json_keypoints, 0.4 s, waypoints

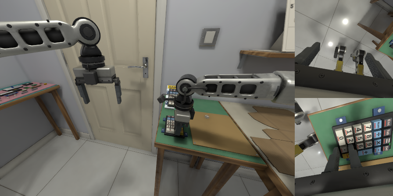R 440 -133 27, 0 0 -100, 97 -24 0, 22. L 447 164 172, 0 0 -100, 0 -100 0, 110. Base. Camera 131 0 355, 88 0 -48, 0 -100 0
{"right": {"points": [439.5, -132.6, 146.7, 419.0, -127.6, 26.7, 460.1, -137.6, 26.7]}, "left": {"points": [447.5, 164.1, 292.1, 447.5, 99.0, 172.2, 447.4, 229.0, 172.1]}, "base": [0.0, 0.0, 0.000]}

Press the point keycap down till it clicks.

{"right": {"points": [440.1, -131.9, 157.0, 419.8, -126.9, 37.0, 460.8, -136.9, 37.1]}, "base": [0.1, 0.1, 0.000]}
